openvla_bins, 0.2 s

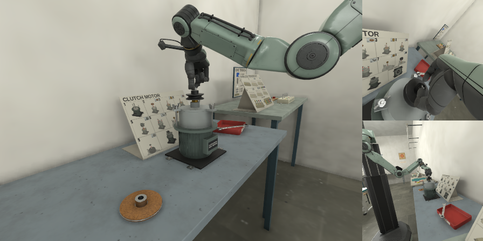R 59 -129 707, 6 94 34, 38 -34 86, 11, tips 22 35 129, 23 78 130, 8 52 89, -13 49 79. Base. Camera 337, -4 -97 -24

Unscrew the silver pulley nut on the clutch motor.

128 128 128 128 129 129 23 128 128 128 128 128 128 128 128 128 128 128 128 128 128 128
